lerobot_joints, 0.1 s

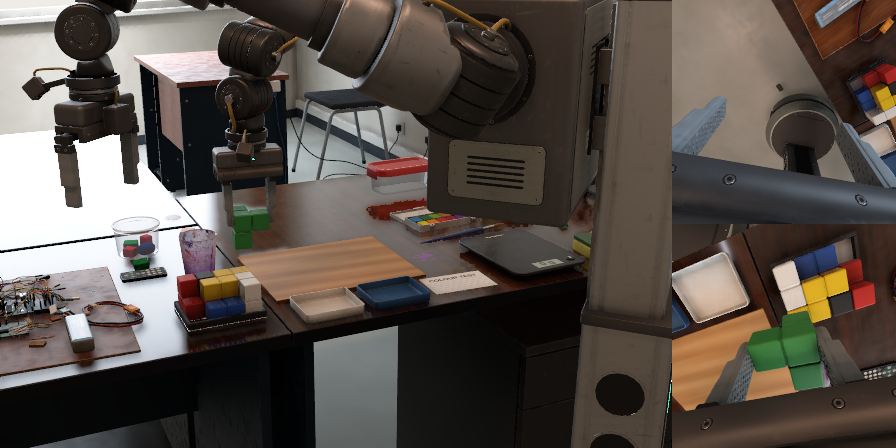R joints 102 4 -114 91 -67 12 46, 518 -46 169, 0 0 -100, 76 65 0, 60. L joints 121 29 -123 94 -71 26 152, 560 272 303, 0 0 -100, 0 -100 0, 110. Torso joints 737. Base. Camera -187 1158 621, 39 -86 -32, -91 -41 -1
{"right_j1.pos": 101.8, "right_j2.pos": 3.6, "right_j3.pos": -113.9, "right_j4.pos": 90.8, "right_j5.pos": -66.6, "right_j6.pos": 11.7, "right_j7.pos": 46.2, "right_grip.pos": 54, "left_j1.pos": 121.1, "left_j2.pos": 29.0, "left_j3.pos": -122.9, "left_j4.pos": 94.2, "left_j5.pos": -71.4, "left_j6.pos": 25.5, "left_j7.pos": 151.6, "left_grip.pos": 100, "t1.pos": 736.8, "forward.pos": 0.0, "left.pos": 0.0, "turn_left.pos": 0.0}

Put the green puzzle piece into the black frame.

{"right_j1.pos": 100.9, "right_j2.pos": -5.3, "right_j3.pos": -114.7, "right_j4.pos": 78.8, "right_j5.pos": -66.5, "right_j6.pos": 15.2, "right_j7.pos": 41.6, "right_grip.pos": 45, "left_j1.pos": 121.0, "left_j2.pos": 29.0, "left_j3.pos": -122.9, "left_j4.pos": 94.2, "left_j5.pos": -71.4, "left_j6.pos": 25.5, "left_j7.pos": 151.5, "left_grip.pos": 100, "t1.pos": 737.1, "forward.pos": -0.2, "left.pos": 0.0, "turn_left.pos": 0.0}
